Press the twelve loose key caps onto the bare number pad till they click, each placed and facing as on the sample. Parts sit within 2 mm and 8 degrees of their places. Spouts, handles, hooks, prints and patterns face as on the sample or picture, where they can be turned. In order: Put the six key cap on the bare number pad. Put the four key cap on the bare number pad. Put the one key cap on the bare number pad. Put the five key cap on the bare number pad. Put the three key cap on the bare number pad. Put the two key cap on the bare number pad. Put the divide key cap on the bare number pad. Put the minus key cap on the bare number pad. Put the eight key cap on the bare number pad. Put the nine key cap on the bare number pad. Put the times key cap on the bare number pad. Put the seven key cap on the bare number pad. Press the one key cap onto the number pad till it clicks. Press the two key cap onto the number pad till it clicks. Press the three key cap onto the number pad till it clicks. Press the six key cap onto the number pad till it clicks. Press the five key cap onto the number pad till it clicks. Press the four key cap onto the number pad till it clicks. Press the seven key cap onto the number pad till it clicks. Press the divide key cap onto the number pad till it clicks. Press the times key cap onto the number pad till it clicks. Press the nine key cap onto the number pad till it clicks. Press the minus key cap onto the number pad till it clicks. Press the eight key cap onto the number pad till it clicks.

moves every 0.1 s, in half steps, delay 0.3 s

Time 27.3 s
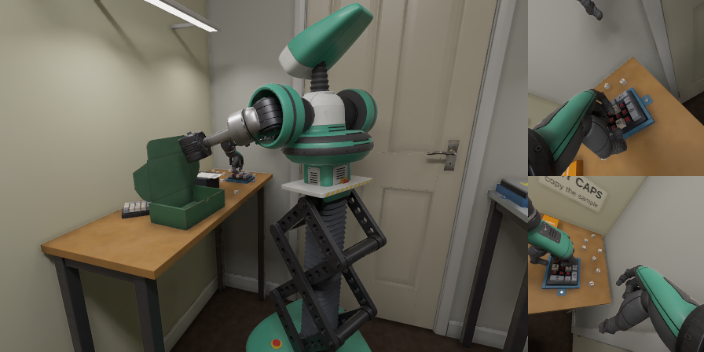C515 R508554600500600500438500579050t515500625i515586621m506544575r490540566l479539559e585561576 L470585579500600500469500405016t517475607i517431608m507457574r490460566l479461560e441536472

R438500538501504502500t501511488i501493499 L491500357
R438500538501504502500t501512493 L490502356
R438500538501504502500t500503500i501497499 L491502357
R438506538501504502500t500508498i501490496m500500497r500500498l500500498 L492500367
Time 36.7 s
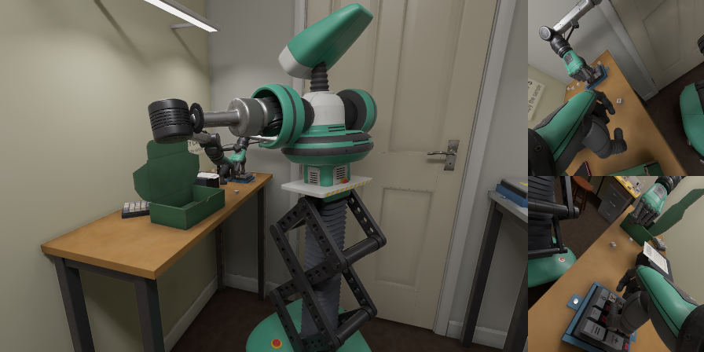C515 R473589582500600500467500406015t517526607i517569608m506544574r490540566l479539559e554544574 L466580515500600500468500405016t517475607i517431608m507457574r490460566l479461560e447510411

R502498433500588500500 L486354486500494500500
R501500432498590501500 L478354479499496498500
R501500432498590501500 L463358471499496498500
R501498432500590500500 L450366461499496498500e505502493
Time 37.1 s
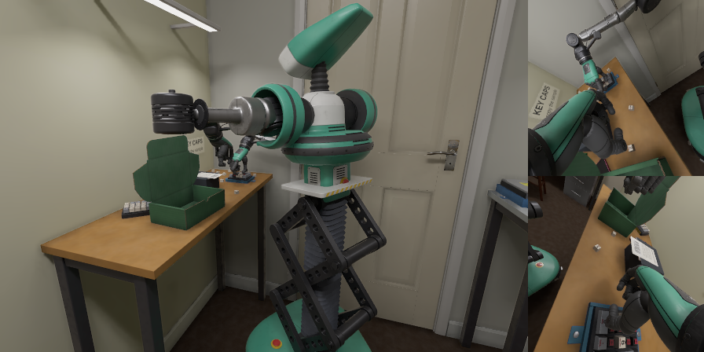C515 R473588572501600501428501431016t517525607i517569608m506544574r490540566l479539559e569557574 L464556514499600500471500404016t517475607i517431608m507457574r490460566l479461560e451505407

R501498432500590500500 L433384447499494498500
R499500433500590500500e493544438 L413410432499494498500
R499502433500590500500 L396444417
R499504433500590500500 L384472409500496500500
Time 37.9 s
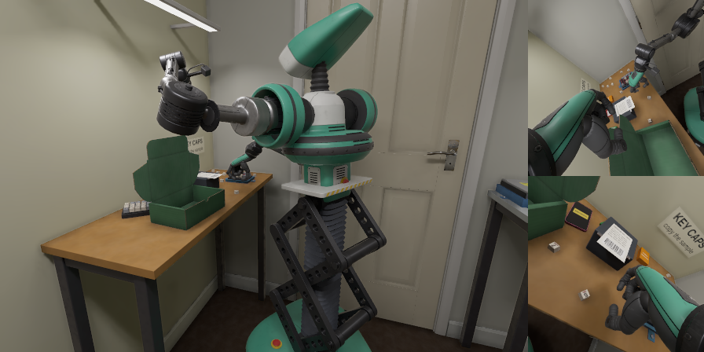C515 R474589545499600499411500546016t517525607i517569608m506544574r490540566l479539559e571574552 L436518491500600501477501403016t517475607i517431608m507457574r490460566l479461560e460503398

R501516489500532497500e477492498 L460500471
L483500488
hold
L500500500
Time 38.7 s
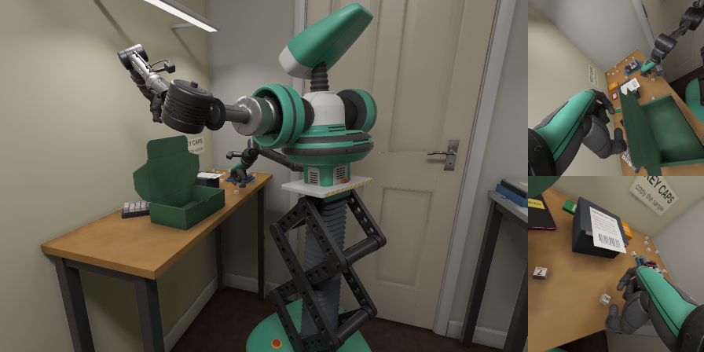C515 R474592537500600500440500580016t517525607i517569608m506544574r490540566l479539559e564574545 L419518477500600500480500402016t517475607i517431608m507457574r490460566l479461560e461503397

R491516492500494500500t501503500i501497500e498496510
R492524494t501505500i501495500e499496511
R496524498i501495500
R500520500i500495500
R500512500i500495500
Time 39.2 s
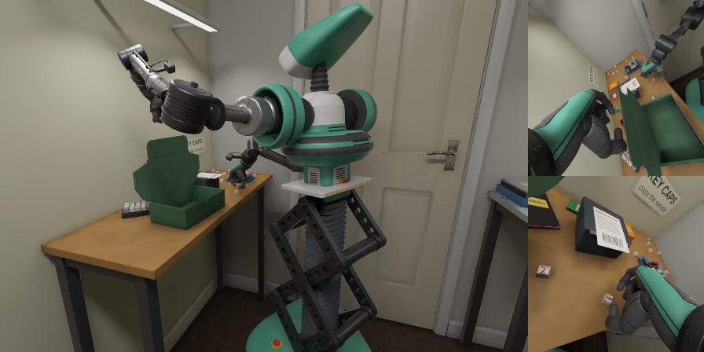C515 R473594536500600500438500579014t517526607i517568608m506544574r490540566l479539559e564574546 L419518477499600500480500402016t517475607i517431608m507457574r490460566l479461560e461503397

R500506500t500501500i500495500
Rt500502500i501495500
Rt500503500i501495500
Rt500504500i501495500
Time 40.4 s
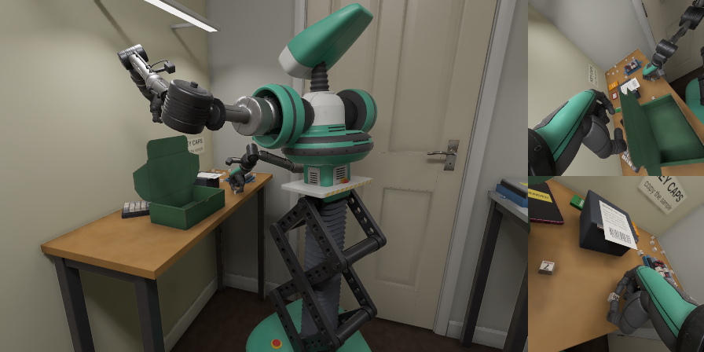C515 R472598536500600500437500578003t518533607i518559608m506544571r490540563l479539557e565574546 L419518477500600500480500402016t517475607i517431608m507457574r490460566l479461560e461503397

R496456552500426500500m500500497r500500497l500500498
R495466569500416500500
R495478579500412500500t499505497m500500497r500501498l500501498e541460585
R494488580498412501500
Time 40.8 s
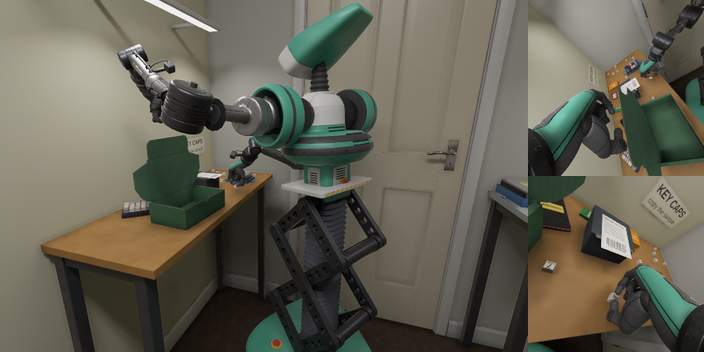C515 R472590540500600500420500559003t518532607i518559608m506544568r491540560l479540554e568571555 L419518477500600500480500402016t517475607i517431608m507457574r490460566l479461560e461503397

R495494582498412501500
R493496583498412501500m500501498r499501499l500501499
R495498585498412501500
R493498583497412500500
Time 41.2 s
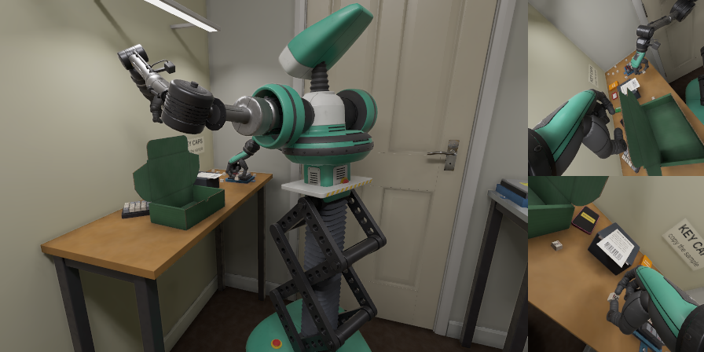C515 R471586555501600501400501503003t518532607i518559608m506544564r491541558l479541552e574563571 L419518477500600500480500402016t517475607i517431608m507457574r490460566l479461560e461503397

R493498583497412500500r500501499
R492498579498412501500
R493500570500422503500
R496502561500432503500
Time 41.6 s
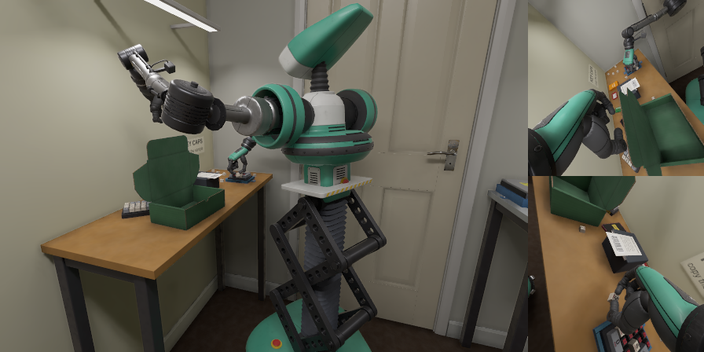C515 R470586572501600500416501446004t518532607i518559608m506545563r490541557l478541551e567552577 L419518477499600500480500402016t517475607i517431608m507457574r490460566l479461560e461503397

R497504547500446500500
R498506535500458500500
R499506521502476499500
R503504510503490500500
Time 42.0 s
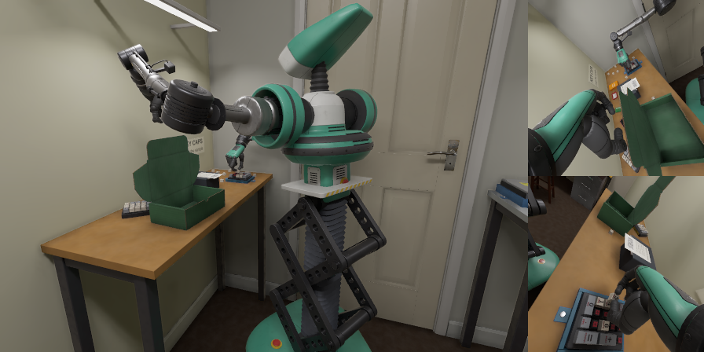C515 R468586585500600499454499411004t518532607i518559608m506545563r490542556l478541551e550537575 L419518477499600500480500402016t517475607i517431608m507457574r490460566l479461560e461503397

hold
hold
R501500502
hold
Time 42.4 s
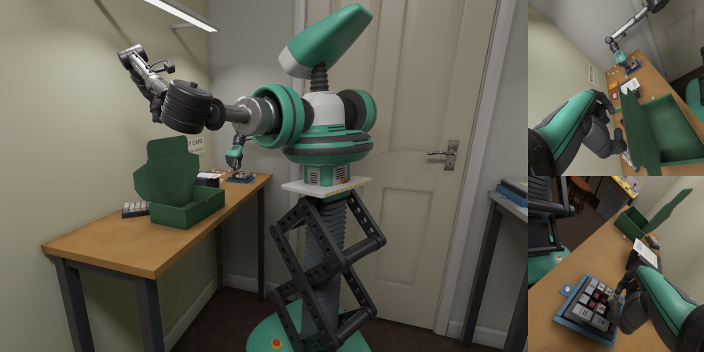C515 R468586589500600500468500405004t518532607i518559608m506545563r490542556l478541551e543530572 L419518477500600500480500402016t517475607i517431608m507457574r490460566l479461560e461503397

R506502501500498500500
R511504501
R514506501500498500500
R510508500500498500500
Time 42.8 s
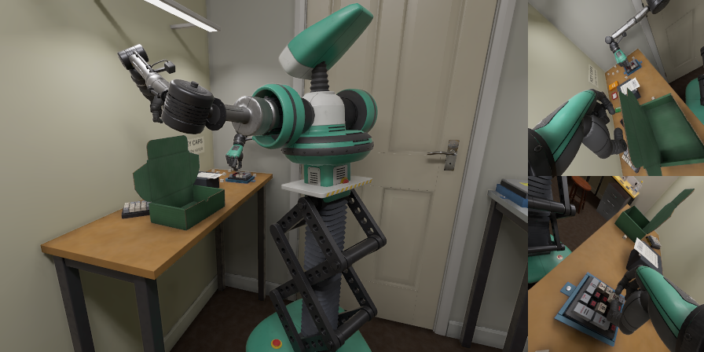C515 R468587589500600500468500405004t518532607i518559608m506545563r490542556l478541551e543531572 L419518477500600500480500402016t517475607i517431608m507457574r490460566l479461560e461503397

R507512499
R502514499
R499514498
R499510498
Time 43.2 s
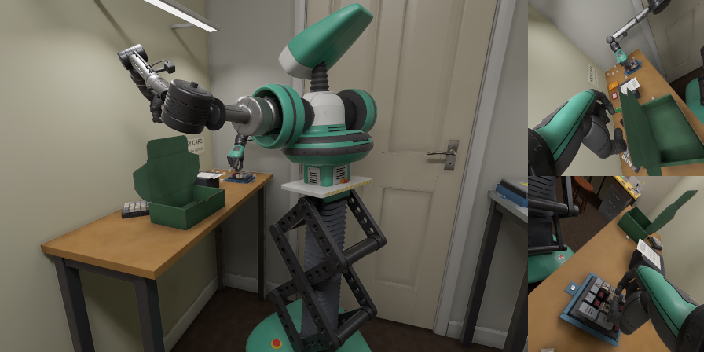C515 R471588589500600500470500405004t518532607i518559608m506545563r490542556l478541551e546533573 L419518477500600500480500402016t517475607i517431608m507457574r490460566l479461560e461503397

R500506500
R501504502t500503498i501495498r500501500
Rt500501500i500499500r500501500
Rt500499500i500501500r500499500
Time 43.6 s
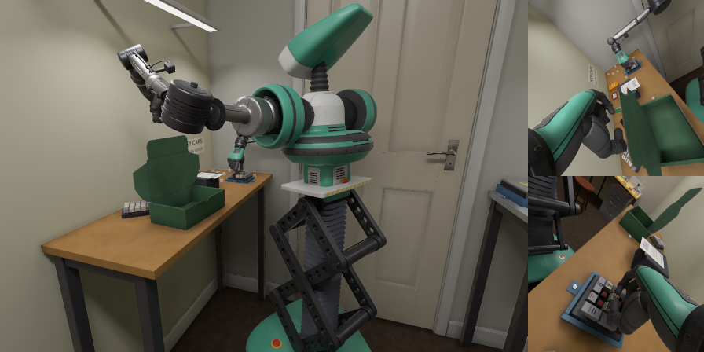C515 R470591589500600500470500405004t518532607i518559608m506545563r490542556l478541551e545534572 L419518477500600500480500402016t517475607i517431608m507457574r490460566l479461560e461503397

Rt500498500i500502500r500499500
Rt500497501i500503500
Rt500497500i500503500
Ri499503500
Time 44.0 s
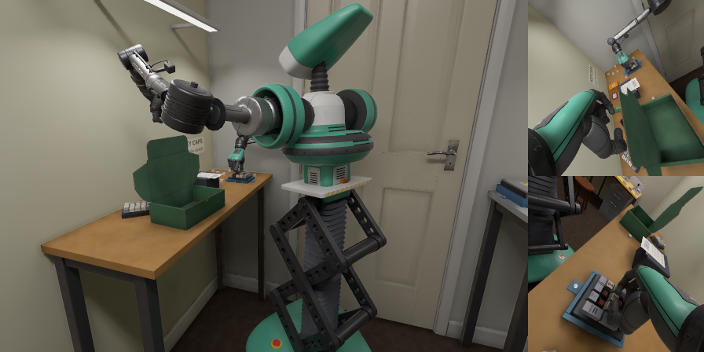C515 R471591589500600500470500405005t518532607i518559608m506545563r490542556l478541551e545534572 L419518477500600500480500402016t517475607i517431608m507457574r490460566l479461560e461503397

hold
hold
Rt500501500
hold
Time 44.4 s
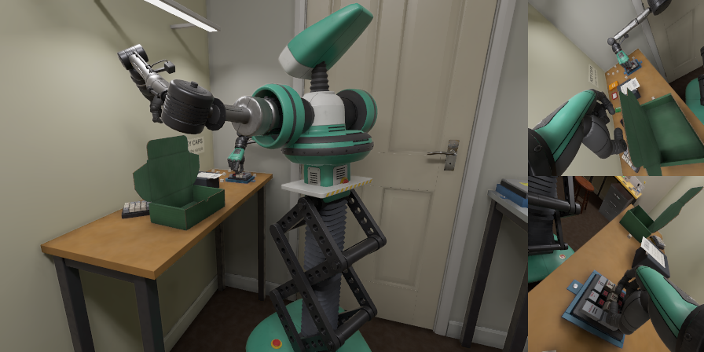C515 R471591589500600500470500405010t518529607i518563608m506545563r490542556l478541551e545534572 L419518477500600500480500402016t517475607i517431608m507457574r490460566l479461560e461503397

hold
R500484500500502500500t500497500i500505500m500499502r500500502l500499501
R500468500500508500500t499495500i499506500m500499506r500499504l500499503
R498454504500530500500m500498507l500499503
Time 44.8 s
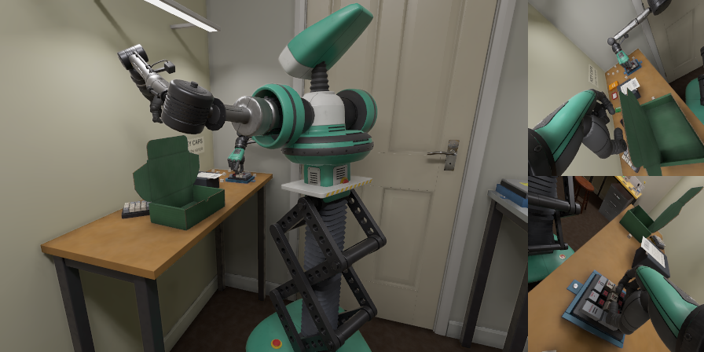C515 R471591589500600500470500405009t518529607i518563608m506545563r490542556l478541551e545534572 L419518477500600500480500402016t517475607i517431608m507457574r490460566l479461560e461503397

R497450505499552498500m500499507r500499506l501499505e565528538
R492446512499572498500m500500506l500500504
R484444518500582500500r500500504l500500503
R473452530500586500500t500500499l500500502
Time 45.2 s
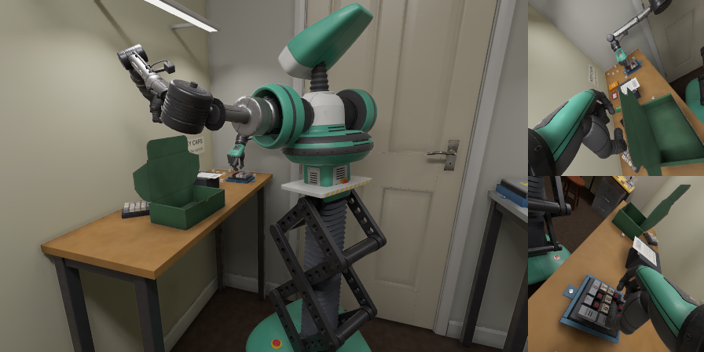C515 R470583590500600500452500412016t517525607i517569608m506543570r490540561l478540554e552537577 L419518477500600500480500402016t517475607i517431608m507457574r490460566l479461560e461503397

R464466538498586501500r500500502
R456482541498586501500
R452494539500586500500l500500501
R450498515500586500500
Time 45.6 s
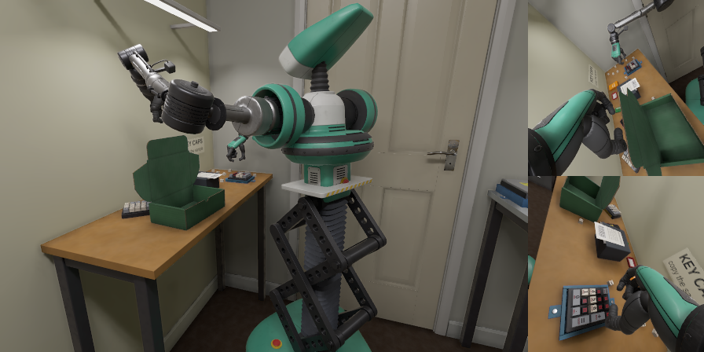C515 R465574595500600500412500452016t517525606i517569608m506543574r490540565l478540558e561540582 L419518477500600500480500402016t517475607i517431608m507457574r490460566l479461560e461503397

R453500487502586499500
R463504458503586500500l501499501
R474510443503586500500
R485524440500586500500
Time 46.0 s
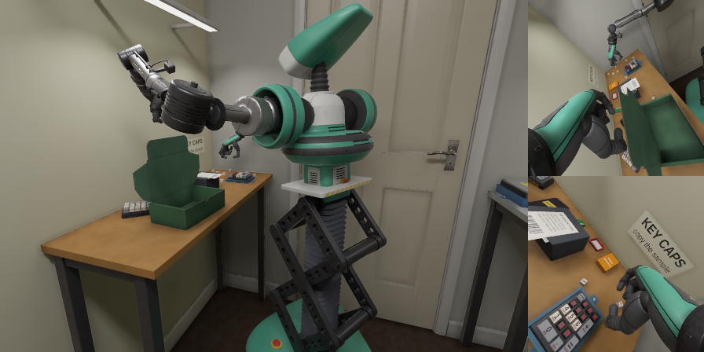C515 R456573599501600499400501509016t517525606i517569608m506543574r490540566l478540559e560541580 L419518477499600500480500402016t517475607i517431608m507457574r490460566l479461560e461503397

R488536448500586500500e461518462
R491552461500586500500e455514454
R494558474502586499500e448508449
R496560483500580497500e448492455
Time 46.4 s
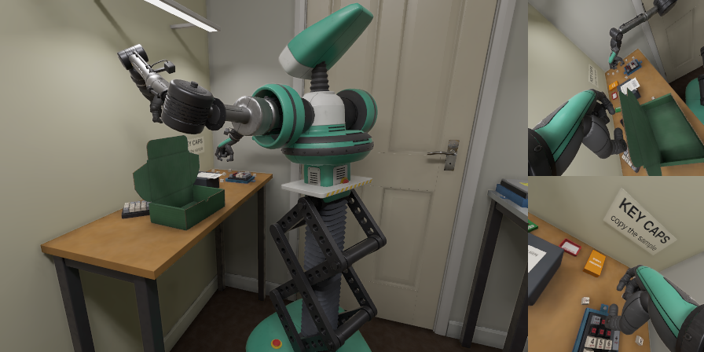C515 R452577588500600499422500563016t517525606i517569608m506543574r490540566l479539560e555545575 L419518477499600500480500402016t517475607i517431608m507457574r490460566l479461560e461503397

R500556490500572497500e448476465
R500540497502556499500e457470476
R500528500500538500500e469476481
R500514500500520500500e483486488
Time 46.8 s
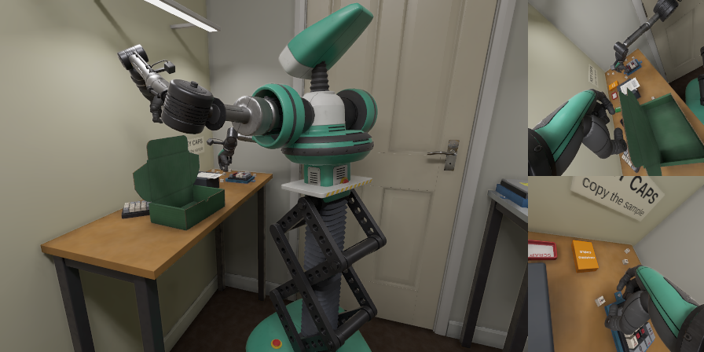C515 R451589584500600500467500594016t517525606i517569608m506543574r490540566l479539560e545544566 L419518477499600500480500402016t517475607i517431608m507457574r490460566l479461560e461503397

hold
hold
hold
R495508497
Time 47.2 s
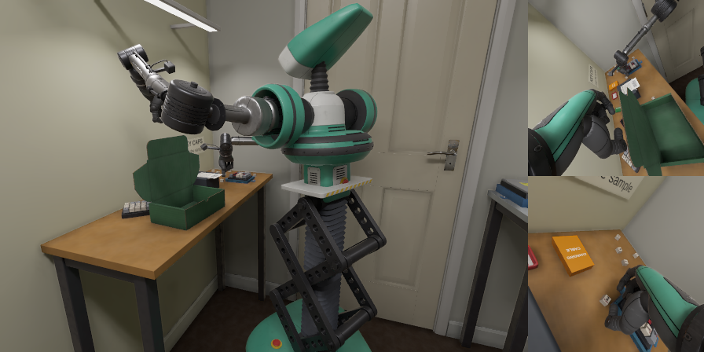C515 R451592584500600500485500599016t517525606i517569608m506543574r490540566l479539560e541541563 L419518477499600500480500402016t517475607i517431608m507457574r490460566l479461560e461503397

R489516496i500499499e488492489
R489524496t500501500e488492489
R494522499t500502501i500497500e492494494
R499520498t500501500i500498500e497498497
R498512501t500504499i501496499m500500498r500500498l500501498e497496500
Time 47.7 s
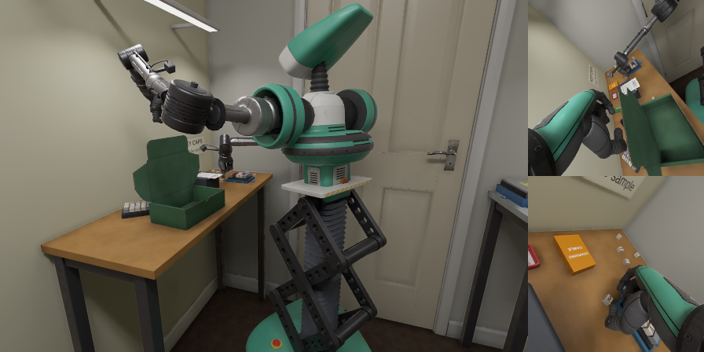C515 R449594583500600500484500599016t517525606i517569608m506543574r490540566l479539560e539540562 L419518477500600500480500402016t517475607i517431608m507457574r490460566l479461560e461503397

Rt500499500i500499500m500500501r499500500l500501500e498496501
Rt500502499i500497499m499500500l500500499
Rt500500501i500501501m500500501r500500501l500499501
Rt500501500i500498500
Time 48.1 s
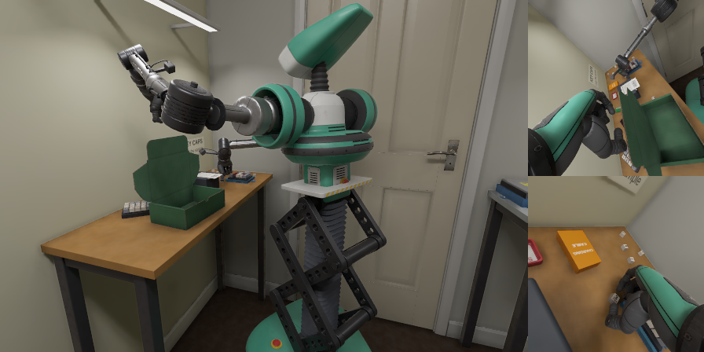C515 R449598583500600500484500599012t517527606i518565607m506543573r490540565l479539559e538539561 L419518477500600500480500402016t517475607i517431608m507457574r490460566l479461560e461503397

Rt500501501
Rt500505500i500495500
Ri500495500
hold
Rt500502500i500495500
Rt500502500i500495500
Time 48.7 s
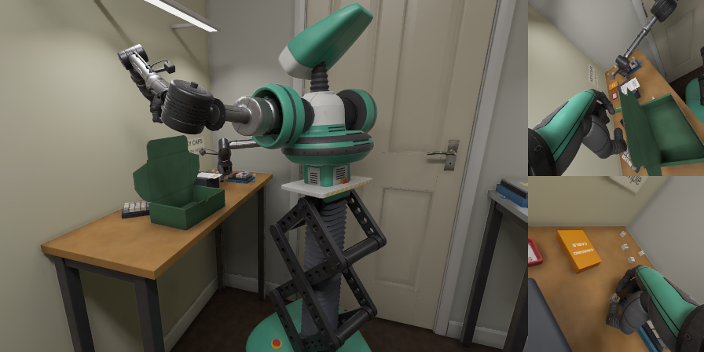C515 R449598583500600500484500599007t517530607i518562608m507543574r490540566l479539560e538539561 L419518477500600500480500402016t517475607i517431608m507457574r490460566l479461560e461503397

Rt500498499i500499499
Rt501501498i501498498m500500499r500500499l500501499
Rt501504497i501496497m500500497r500500497l501500497
Rt501505498
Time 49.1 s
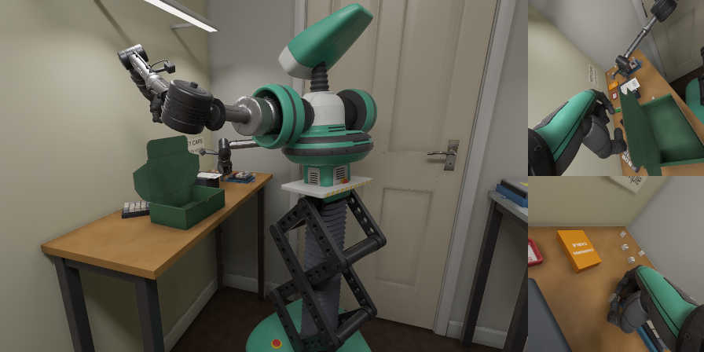C515 R449598583500600500484500599004t517532607i518558609m507543574r490540566l479539560e538539561 L419518477500600500480500402016t517475607i517431608m507457574r490460566l479461560e461503397

Rt501506498i501494497m500500497r500500497l501501497
R500498500t500505498i501493497m500500497r500500497l501501497
R500492500m500500497
R500484500m500500497r500500497l500500498e502488509
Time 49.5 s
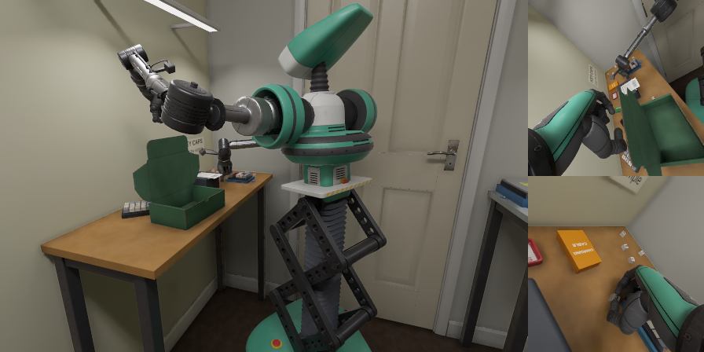C515 R449598583500600500484500599003t518533606i518559608m507543571r490540563l479539557e538539561 L419518477500600500480500402016t517475607i517431608m507457574r490460566l479461560e461503397

R500472500e501478514
R500464500m500500497r500501497l500500498e501470517
R502464499e500472516
R500472500e500478510
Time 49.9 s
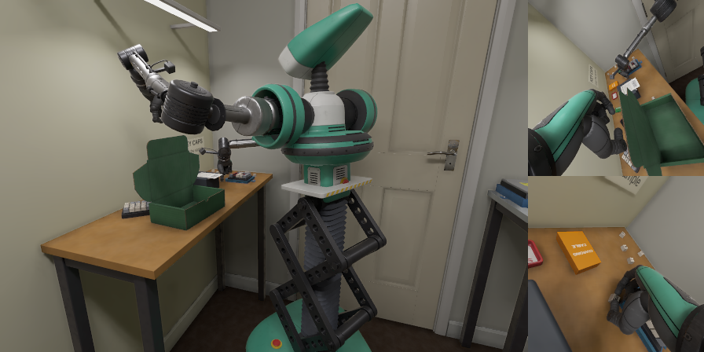C515 R449596583500600500484500599003t518533607i518558608m507543567r490540560l479540554e538537563 L419518477500600500480500402016t517475607i517431608m507457574r490460566l479461560e461503397

R500484500m500501498r499501498l500501499e502488506
Re500494503
hold
R500498500
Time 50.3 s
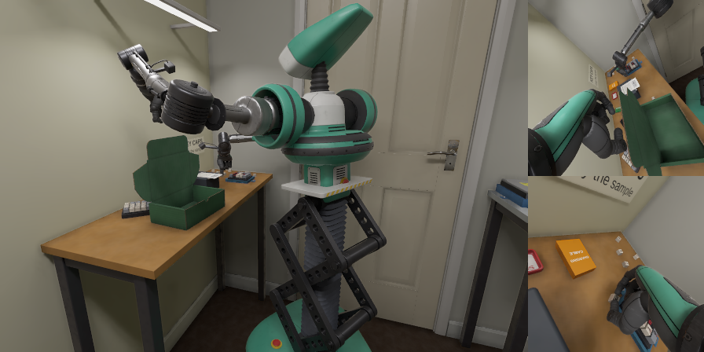C515 R449590583500600500484500599003t518533607i518558608m507543565r491541558l479540552e538533565 L419518477500600500480500402016t517475607i517431608m507457574r490460566l479461560e461503397

Rm500501499r500502499l500501499
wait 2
Re502518493
Re504536483
Re505544478
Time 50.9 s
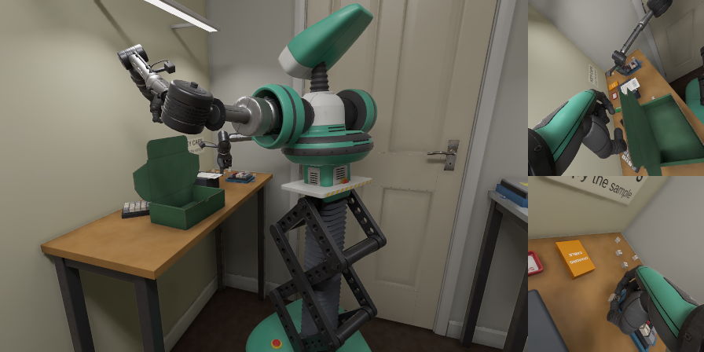C515 R449590583500600500484500599004t518533607i518558608m507545563r490543556l478542551e538532565 L419518477500600500480500402016t517475607i517431608m507457574r490460566l479461560e461503397

Re502542475
Re503542472
Re500538469
Re499536464
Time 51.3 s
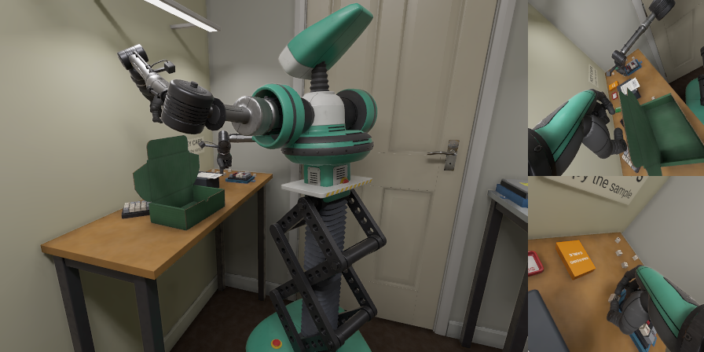C515 R449589583500600500484500599004t518533607i518558608m507545563r490543556l478542551e539540562 L419518477500600500480500402016t517475607i517431608m507457574r490460566l479461560e461503397

R500502500e499528467
hold
hold
R501496502
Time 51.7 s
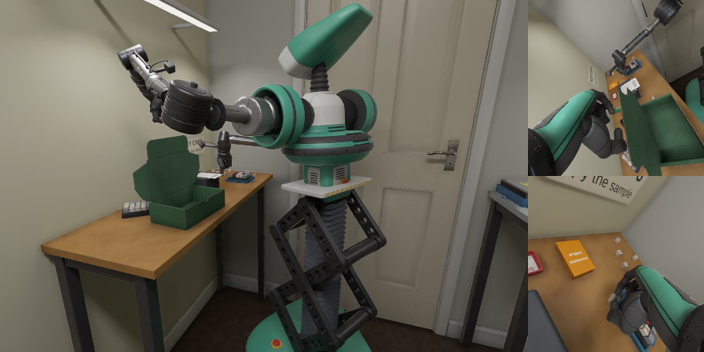C515 R449589583500600500484500599004t518533607i518558608m507545563r490543556l478542551e538547555 L419518477500600500480500402016t517475607i517431608m507457574r490460566l479461560e461503397

R503484500
R504470502500494500500e509488526
R518456506500474500500e539490564
R537454514500450500500e572494594
